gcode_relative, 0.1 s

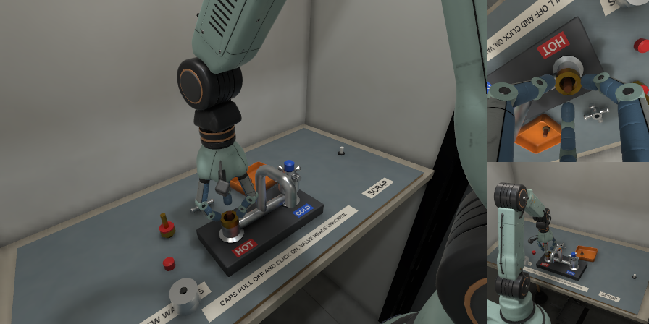R 351 72 117, 0 0 -100, 86 50 0, 37, tips 0 -26 147, 23 13 147, -23 14 146. Base. Camera -1 254 456, 72 -47 -51, -58 -81 -8

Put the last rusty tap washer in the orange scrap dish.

G91 G1 X-0.4 Y-0.2 Z-0.8 A0.0 B0.0 C0.0 S27.3
M100 (thumb) 0.0 1.2 0.0
M100 (index) -1.3 -0.7 0.0
M100 (middle) 1.0 -0.5 0.0
